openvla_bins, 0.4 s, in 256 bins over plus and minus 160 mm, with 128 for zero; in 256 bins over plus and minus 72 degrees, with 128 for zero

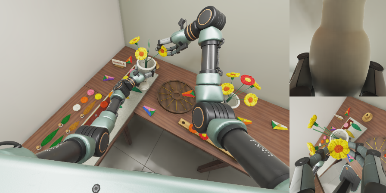R 86 -218 647, -57 13 81, 82 3 57, 46, tips 0 -30 144, 12 33 146, -12 33 147. L 31 -186 810, 65 -67 36, -76 -57 32, 42, tips 0 34 143, 12 -22 143, -12 -29 144. Base. Camera 823, 0 -55 -84

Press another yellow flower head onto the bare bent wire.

128 128 128 128 128 128 93 128 100 139 128 152 135 128 153 135 128 128 128 128 128 128 56 128 128 128 128 128 128 128 128 128 128 128 128
